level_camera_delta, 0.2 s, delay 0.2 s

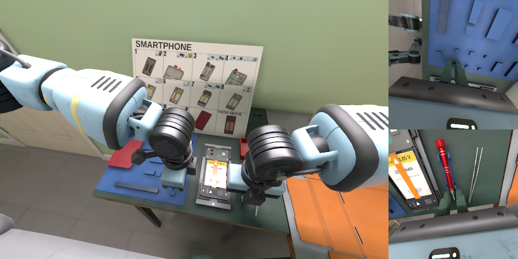R 129 422 134, 0 100 -2, 99 0 -15, 15. L -38 419 177, 0 100 0, 17 0 99, 10. Base. Head 9 49. Camera 439, 0 75 66, 100 0 0

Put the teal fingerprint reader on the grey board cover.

R507479500 L502484502500500500498 B500500500
